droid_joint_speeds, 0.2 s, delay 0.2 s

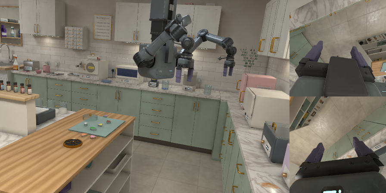R joints 137 -11 128 83 71 49 -151, 535 -378 1307, 0 0 -100, 5 100 0, 94. L joints -8 134 5 108 -69 40 120, 400 473 1279, 0 0 -100, 0 -100 0, 94. Torso joints 609. Base. Camera 1311 -1505 1506, -67 70 -23, 71 70 8

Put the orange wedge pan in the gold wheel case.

[0.03, -0.03, -0.15, 0.54, -0.31, -0.19, 0.51, 0.48, 0.00, 0.00, 0.00, 0.00, 0.00, 0.00, 0.00, 0.00, 0.002, 0.000, 0.000, 0.00]
